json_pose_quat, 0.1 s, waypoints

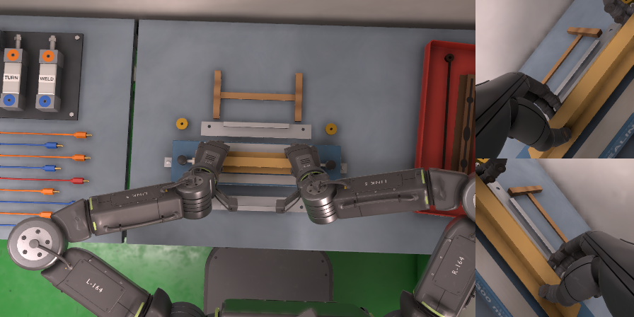R 420 -12 72, 0 0 -100, 97 26 0, 17, tips 13 24 105, 20 56 106, 6 52 105, -8 33 49, -17 33 44. L 422 159 70, 0 0 -100, -96 26 0, 18, tips 13 -22 104, 20 -54 105, 5 -51 105, -9 -35 47, -18 -35 43. Base. Camera 300 108 1240, 11 1 -99, 3 -100 0
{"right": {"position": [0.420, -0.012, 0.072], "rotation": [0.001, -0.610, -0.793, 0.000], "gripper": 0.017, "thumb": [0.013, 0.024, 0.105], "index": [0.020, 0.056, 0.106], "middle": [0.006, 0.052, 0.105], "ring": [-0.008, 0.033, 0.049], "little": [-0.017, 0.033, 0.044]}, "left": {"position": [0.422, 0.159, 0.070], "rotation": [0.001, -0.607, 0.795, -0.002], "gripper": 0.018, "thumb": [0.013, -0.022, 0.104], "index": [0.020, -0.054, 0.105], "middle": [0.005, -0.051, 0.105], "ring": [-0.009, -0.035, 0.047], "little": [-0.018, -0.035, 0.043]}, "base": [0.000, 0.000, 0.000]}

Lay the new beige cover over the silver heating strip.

{"right": {"position": [0.420, -0.013, 0.067], "rotation": [-0.001, -0.604, -0.797, 0.000], "gripper": 0.003, "thumb": [0.014, 0.039, 0.101], "index": [0.019, 0.048, 0.104], "middle": [0.005, 0.046, 0.103], "ring": [-0.009, 0.033, 0.049]}, "left": {"position": [0.422, 0.159, 0.066], "rotation": [0.001, -0.606, 0.796, 0.000], "gripper": 0.003, "thumb": [0.013, -0.035, 0.101], "index": [0.019, -0.049, 0.103], "middle": [0.005, -0.046, 0.103], "ring": [-0.009, -0.035, 0.048], "little": [-0.018, -0.034, 0.043]}}
